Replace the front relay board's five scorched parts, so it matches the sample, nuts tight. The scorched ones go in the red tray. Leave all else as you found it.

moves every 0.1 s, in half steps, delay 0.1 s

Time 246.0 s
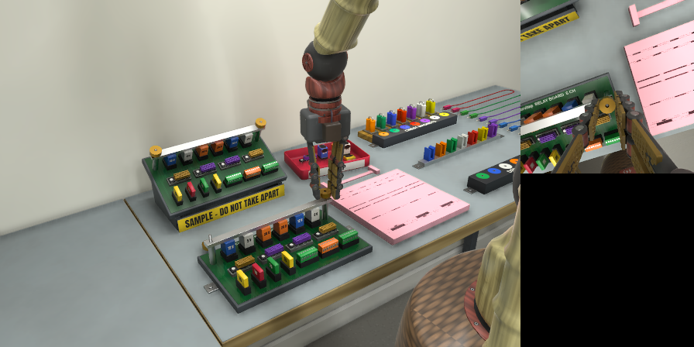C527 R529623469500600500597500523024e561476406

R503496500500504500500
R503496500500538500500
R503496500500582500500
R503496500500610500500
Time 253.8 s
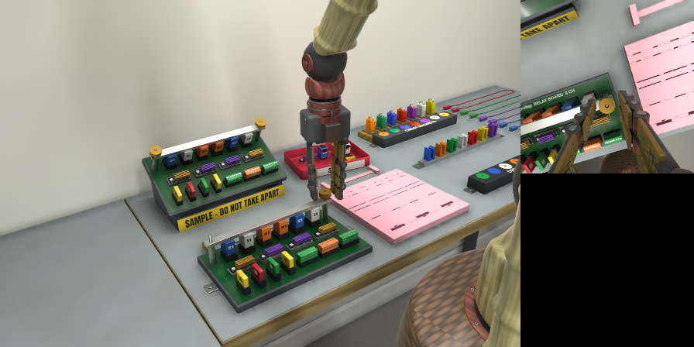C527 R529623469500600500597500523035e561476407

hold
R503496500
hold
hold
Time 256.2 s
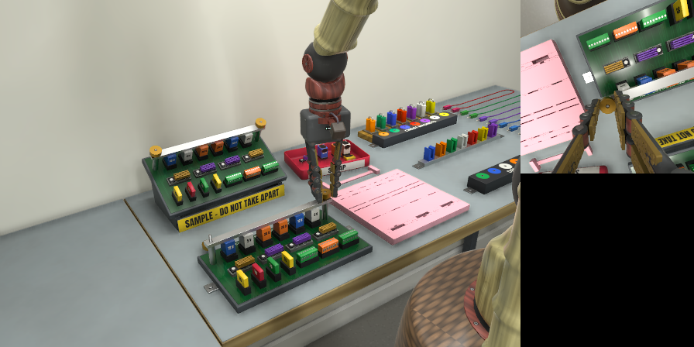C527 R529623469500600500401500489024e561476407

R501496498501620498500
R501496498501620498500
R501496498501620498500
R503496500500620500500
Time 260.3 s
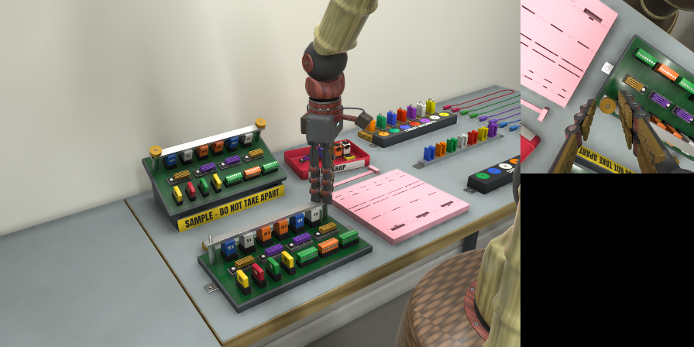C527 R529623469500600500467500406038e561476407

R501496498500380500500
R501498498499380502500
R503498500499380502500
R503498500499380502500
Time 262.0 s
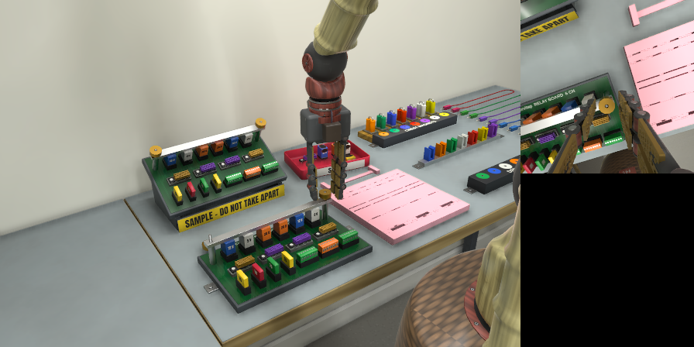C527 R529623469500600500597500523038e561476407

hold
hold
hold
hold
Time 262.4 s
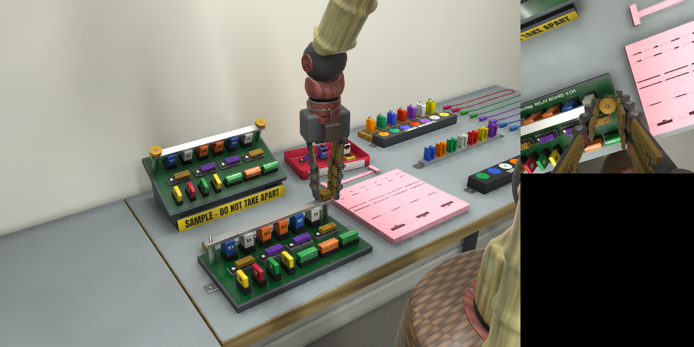C527 R528623469500600500597500523025e561476407

hold
R503496500500504500500
R503496500500538500500
R503496500500582500500
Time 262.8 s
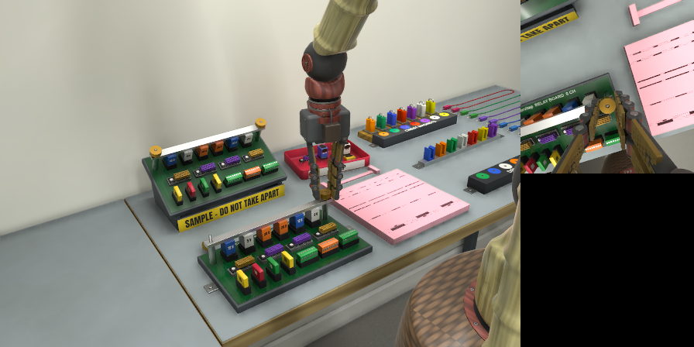C527 R528623469500600500598500520024e561476407

R503496500500612500500
R503496500501618498500
R504496498501620498500
R504496498501620498500
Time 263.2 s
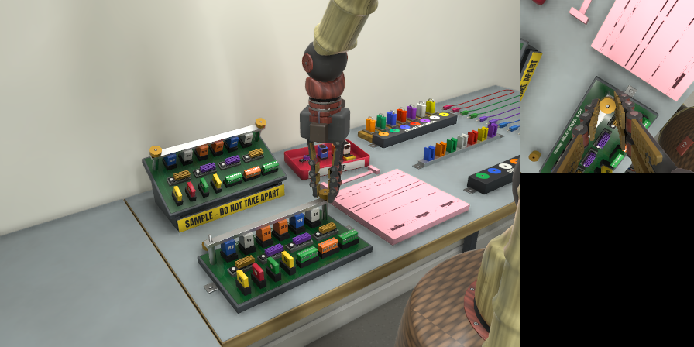C527 R528623469500600500586500448024e561476407

R504496498500620500500
R504496498501620498500
R504496498501620498500
R504496498501620498500
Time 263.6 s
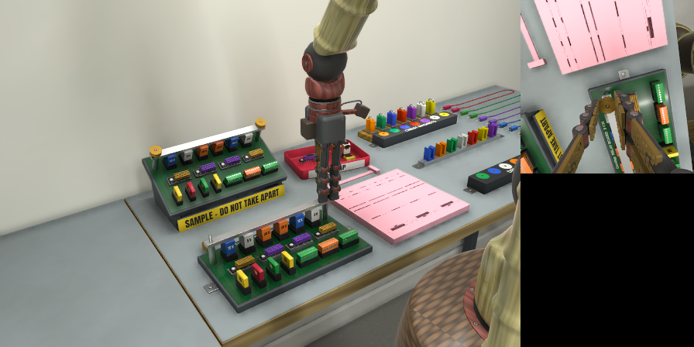C527 R528623469500600500530500404024e561476407

R504496498500620500500
R504496498501620498500
R504496498501620498500
R504496498501620498500
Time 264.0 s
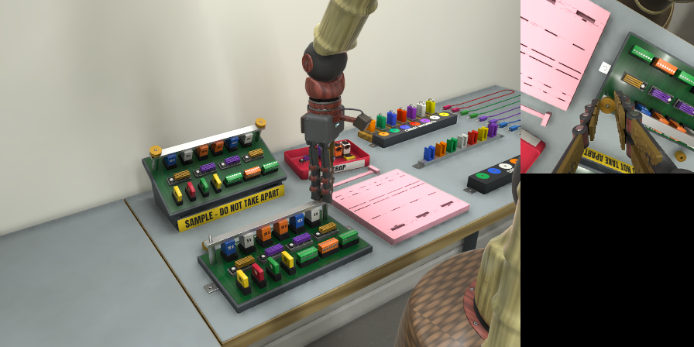C527 R528623469500600500441500419024e561476407

R503496500501620498500
R501496498501620498500
R501496498501620498500
R501496498501620498500
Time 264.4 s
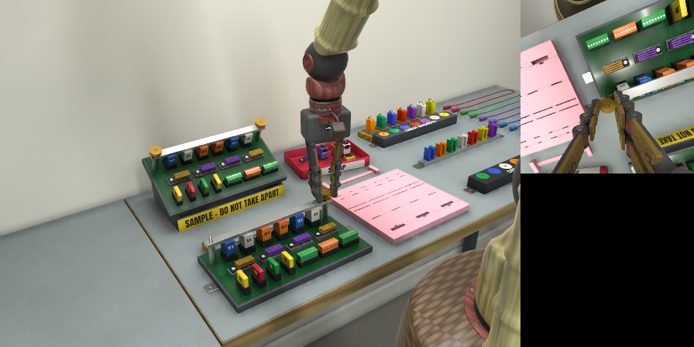C527 R529623469500600500401500489024e561476407

R501496498501620498500
R501496498501620498500
R501496498500620497500
R503496500500620497500
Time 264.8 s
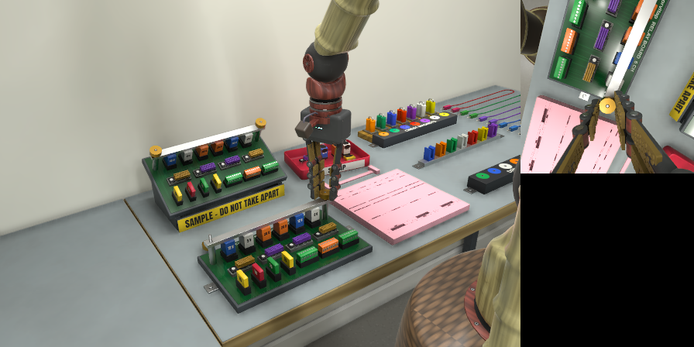C527 R529623469500600500425500566024e561476407

R503496500501620498500
R503496500500620500500
R503496500500620500500
R503496500501620498500
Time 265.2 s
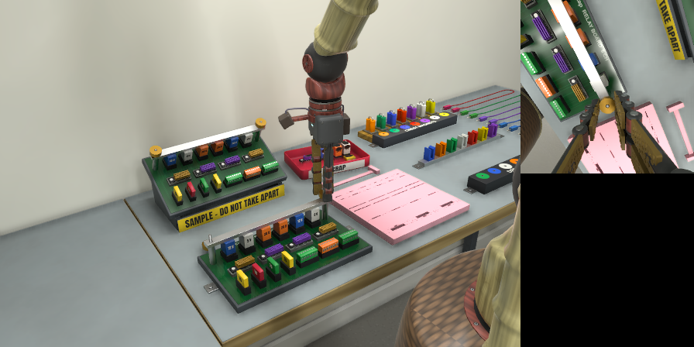C527 R529623469500600500498500600024e561476407

R502496501501620498500
R503496500501618498500
R503496500501584498500
hold
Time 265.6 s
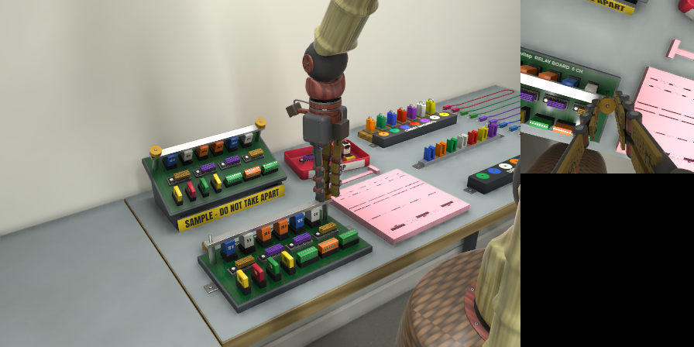C527 R528623469500600500565501576024e561476407

R503496500500508500500
hold
hold
R503496500500498500515
hold
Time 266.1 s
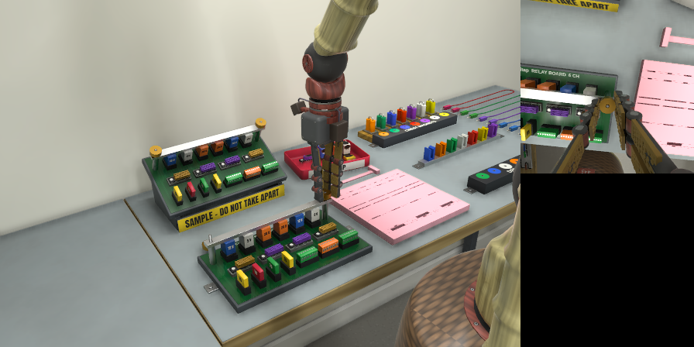C527 R528623469500600500577500564024e561476407

hold
hold
hold
R503496500
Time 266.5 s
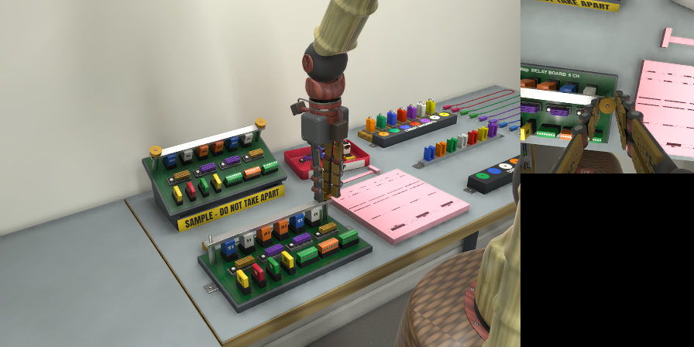C527 R528623469500600500576500565029e561476407

hold
hold
R501498498500484500500
R501498498500444500500
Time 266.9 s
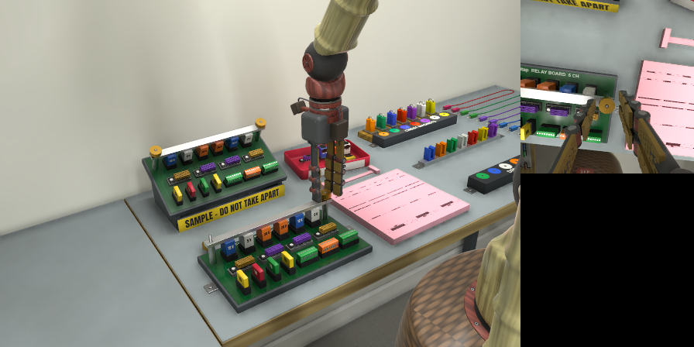C527 R529623469500600500576500565039e561476407

R501498498500406500500
R504498498499388502500
R504496498499384502500
R503496500499384502500
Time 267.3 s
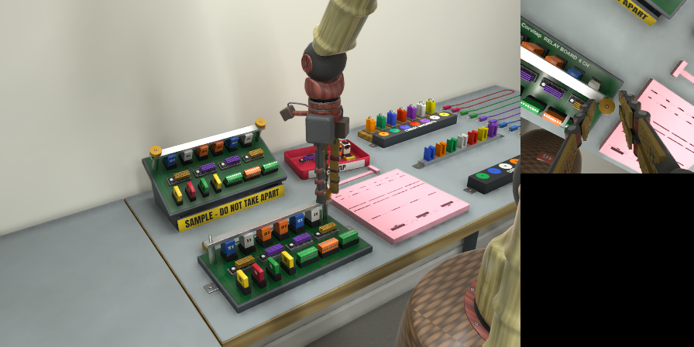C527 R528623469500600500533500595039e560476407

R501496498500384500500
R501498498500384500500
R501498498499384502500
R503496500499384502500
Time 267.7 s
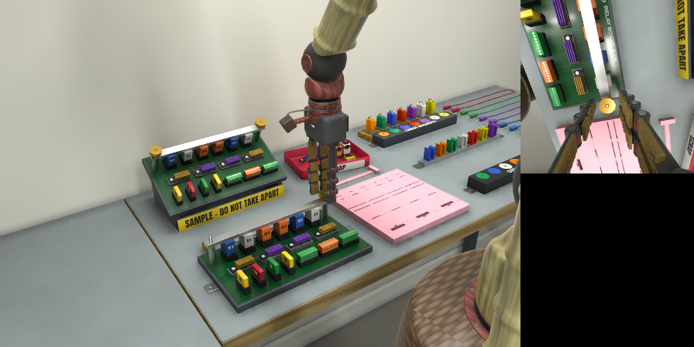C527 R529623469501600500464500593039e560476407

R503496500499386502500
R503496500500386500500
R501498498500384500500
R501498498499384502500
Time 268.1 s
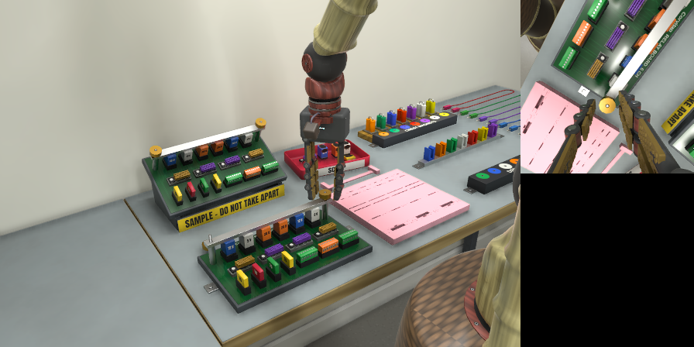C527 R529623469500600500405501530039e560476407

R504498498499384502500
R503496500499384502500
R503496500500384500500
R501496498500386500500
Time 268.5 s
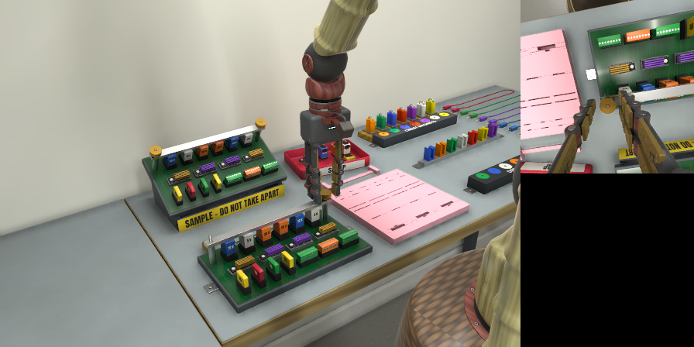C527 R529623469500600500408500461039e561476407

R501498498500386500500
R501498498499384502500
R503498500499384502500
R503496500500384500500
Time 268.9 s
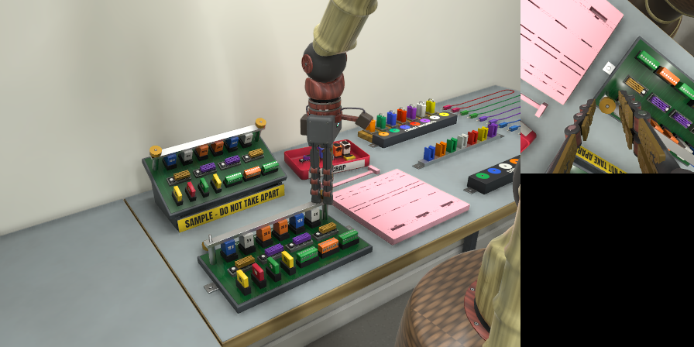C527 R528623469500600500473500404039e560476407

R501496498500384500500
R501496498500384500500
R501498498499384502500
R503498500499386502500
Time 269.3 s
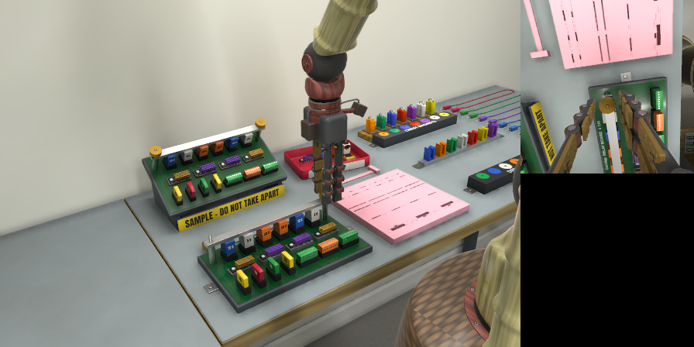C527 R528623469500600500542500409039e560476407

R503498500499386502500
R503496500499384502500
R501496498500400500500
R501496498502442501500
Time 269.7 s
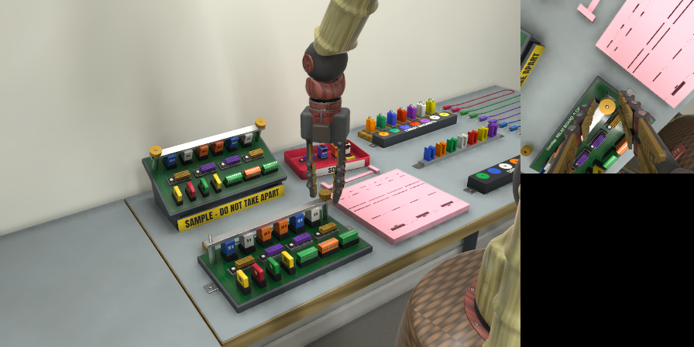C527 R529623470500600500594500466039e561476407

hold
R502498497500498500500
hold
hold
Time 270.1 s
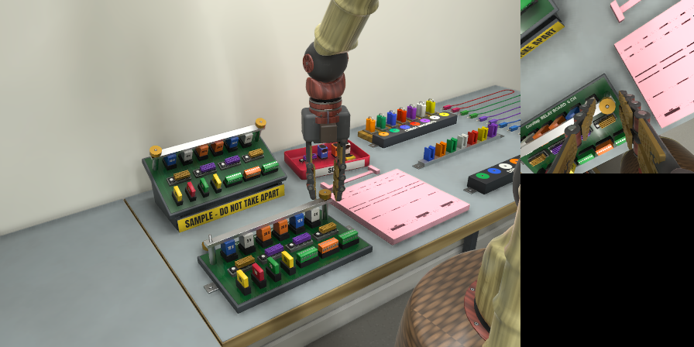C527 R529623469500600500600500502039e561476407

R503496500500500500475
R503496500
hold
hold
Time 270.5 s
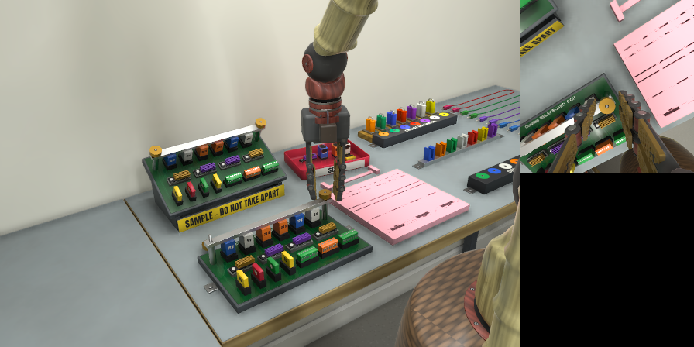C527 R529623469500600500600500502037e561476407

hold
hold
hold
hold
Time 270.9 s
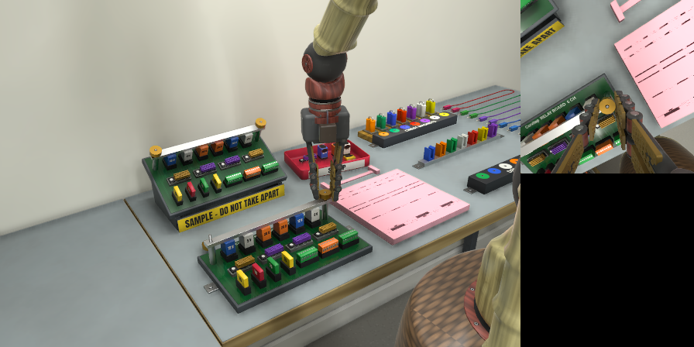C527 R528623469500600500600500502024e561476407

hold
hold
R503496500500504500500
R503496500500536500500
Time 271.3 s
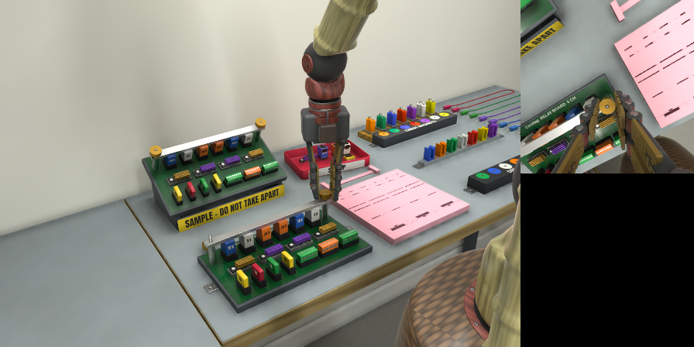C527 R528623469500600500600500502024e561476407

R503496500500578500500
R503496500502608501500
R501496498502616501500
R501496498502616501500
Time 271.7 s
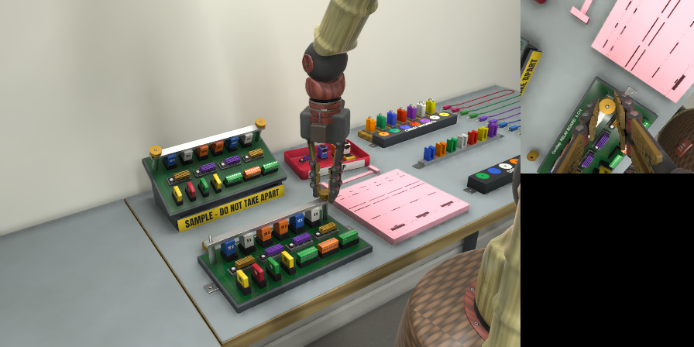C527 R529623469500600500586500450024e561476407

R501496498500616500500
R501498498501616498500
R503498500501616498500
R503498500501616498500
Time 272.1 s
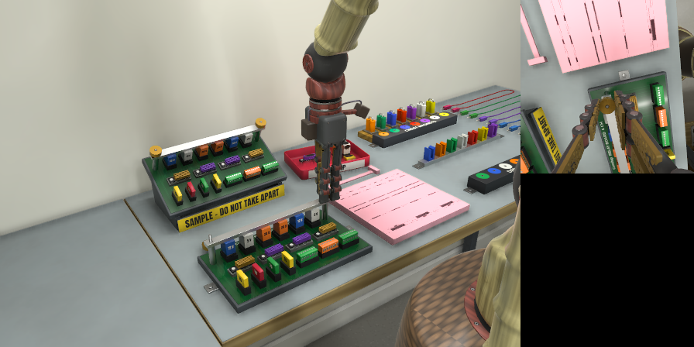C527 R529623469500600500524500403024e561476407

R503498500503616500500
R503498500503614500500
R503498500503614500500
R503498500501616498500
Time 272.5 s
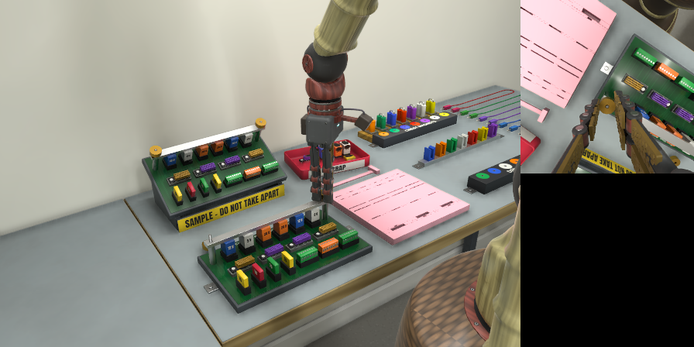C527 R529623469500600500448500415024e561476407

R503498500501616498500
R503498500501616498500
R503498500501616498500
R503498500501616498500
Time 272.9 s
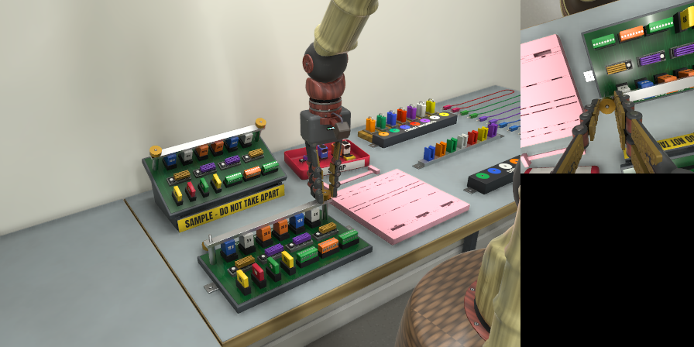C527 R528624469500600500402500479024e561476407

R503498500501616498500
R503498500501616498500
R503498500500616497500
R503498500500616497500
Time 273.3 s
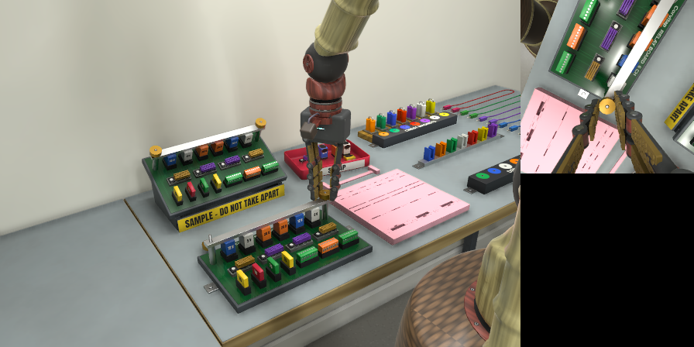C527 R528624469499600500417499555024e561476407

R503498500500616497500
R503498500500616497500
R503496500500474500500
hold
